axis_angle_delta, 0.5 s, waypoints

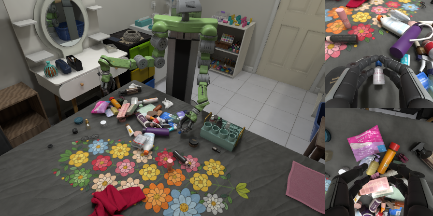R 391 -564 195, 0 0 -100, -94 33 0, 47, tips 19 -32 146, 18 31 146, -18 32 147, -18 -32 146. L 638 61 81, 51 -53 -67, -72 -70 1, 0, tips 18 5 146, 18 -7 146, -18 -18 147, -18 18 147. Base. Camera 1783 34 1163, -78 -8 -62, -13 99 3

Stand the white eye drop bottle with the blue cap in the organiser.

right position: 0.0 0.0 0.0; thumb: 0.0 0.0 0.0; index: 0.0 0.0 0.0; middle: 0.0 0.0 0.0; ring: 0.0 0.0 0.0
left position: 0.4 -0.2 -4.1; rotation: 0.03 -0.20 0.98 1.7; gripper: 0.0; thumb: 0.0 -0.2 -0.2; index: 0.0 0.5 -0.2; middle: 0.0 0.6 -0.2; ring: 0.0 -0.6 -0.2
base: 0.0 0.0 0.0
